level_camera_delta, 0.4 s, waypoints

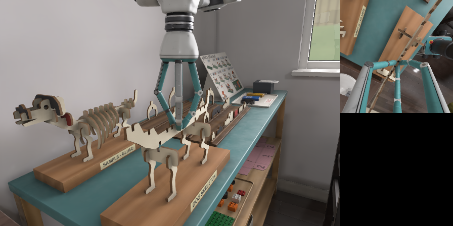R 8 180 495, -6 100 -3, 85 3 -53, 5, tips 0 -5 199, 6 8 198, -6 8 198. Base. Camera 342, -1 29 96, 100 5 0

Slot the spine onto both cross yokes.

R500509500500500500499t500515495i503490499m499490498 B500500500
